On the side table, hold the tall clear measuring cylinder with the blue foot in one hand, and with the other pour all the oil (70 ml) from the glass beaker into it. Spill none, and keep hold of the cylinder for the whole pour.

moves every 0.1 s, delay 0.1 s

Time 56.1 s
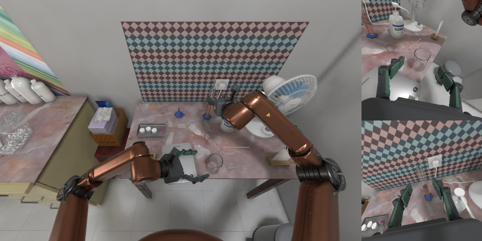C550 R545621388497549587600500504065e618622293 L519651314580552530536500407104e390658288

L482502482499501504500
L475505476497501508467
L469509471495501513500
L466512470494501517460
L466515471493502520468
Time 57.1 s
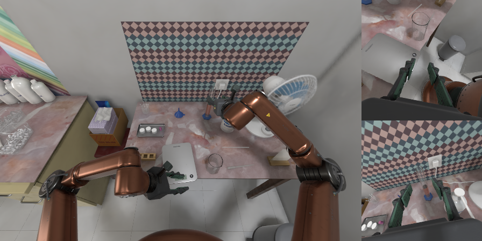C550 R545621388497549587600500504065e618622293 L498660296557580520533500406038e382644290

L475532482494502517500
L479533486496501512500
L485530492497501507500
L491523496
L496514499
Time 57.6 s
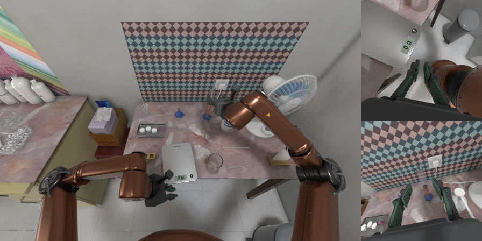C550 R545621388497549587600500504065e618622293 L488673289538592512531500405015e383643291

L499508499
hold
L500501500
hold
hold
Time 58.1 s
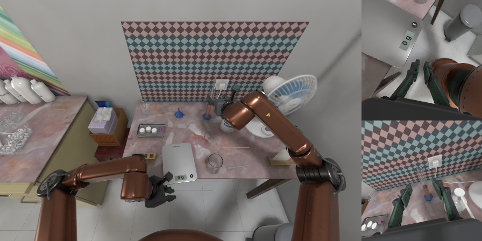C550 R545621388497549587600500504065e618622293 L487677289537592512530500405015e381644289

hold
L501499505
L501499510
L502499516
L502500519
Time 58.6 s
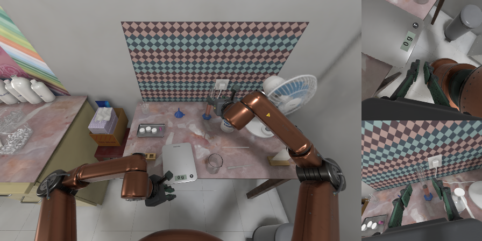C550 R545621388497549587600500504065e618622293 L487677290537592512530500405015e381644289

L502500521
L502500522
L502499523
R500500500 L502500524
L502500524
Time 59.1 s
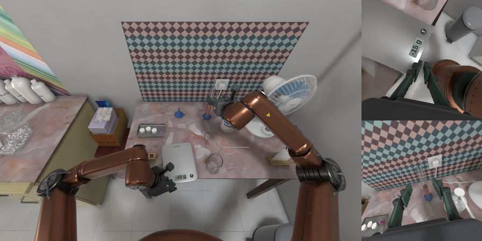C550 R545621389497549587600500504065e618622293 L488676299537592511530499405013e382644290

L502500525
L502501526
L501502527
L501503527
L501503526502499500505
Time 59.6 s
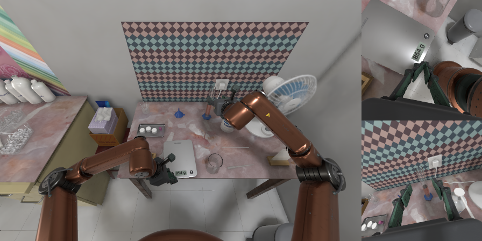C550 R545621389497549587600500504065e618622293 L489676307537592510529499404015e383643292

L501504523
L501504516
hold
L500504507
hold
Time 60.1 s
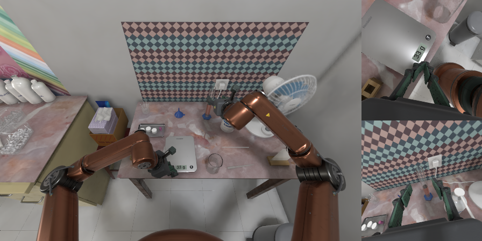C550 R545621389497549587600500504065e618622293 L490675315537592511530500405014e384642293

hold
hold
hold
L500501494
L499496487
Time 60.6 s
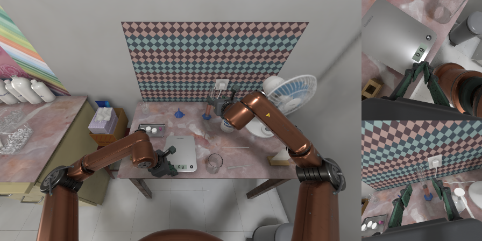C550 R545621389497549587600500504065e618622293 L490675315537592511530500405014e384642293

L497486480
L495472478500500500537
L493458481
L491450486499500501540
L490447492499500500540
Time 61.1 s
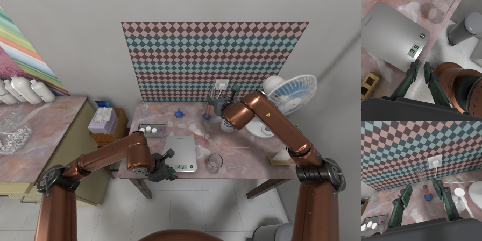C550 R545621389497549587600500504065e618622293 L488668309537592512531500405020e383638293

L490450496500500500540
L491459499500500500538
L493468500
L496481500
L498490500
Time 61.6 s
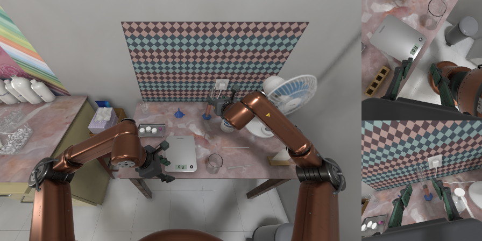C550 R545621389497549587600500504065e618622293 L485649307537592512531500405064e382627296

hold
hold
hold
hold
hold
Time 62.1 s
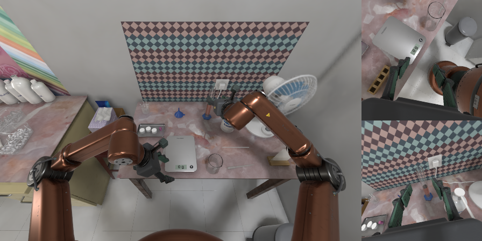C550 R545621388497549587600500504065e618622293 L484646307537592512531500405075e382626296

hold
L500501500
hold
hold
L500500500
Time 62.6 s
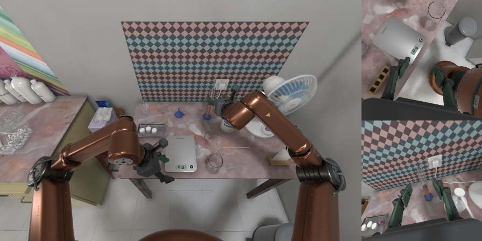C550 R545621389497549587600500504065e618622293 L484647307537592512531500405075e382626296

hold
hold
hold
hold
hold
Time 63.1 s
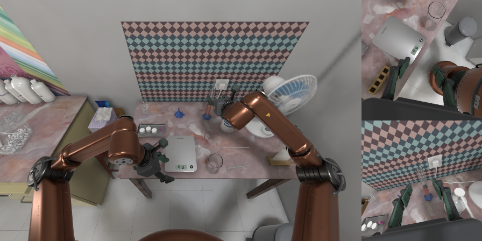C550 R545621389497549587600500504065e618622293 L484647307537592512531500405075e382626296

hold
hold
hold
hold
hold
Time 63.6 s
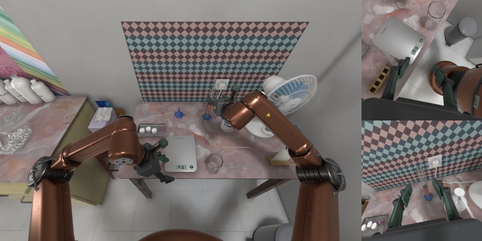C550 R545621389497549587600500504065e618622293 L484647307537592512531500405075e382626296

hold
hold
hold
hold
hold
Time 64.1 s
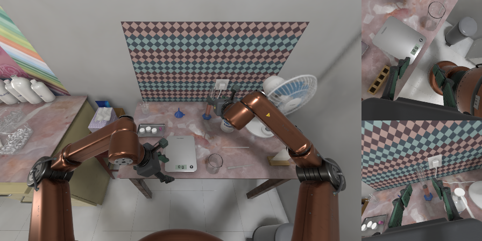C550 R545621389497549587600500504065e618622293 L484647307537592512531500405075e382626296

done
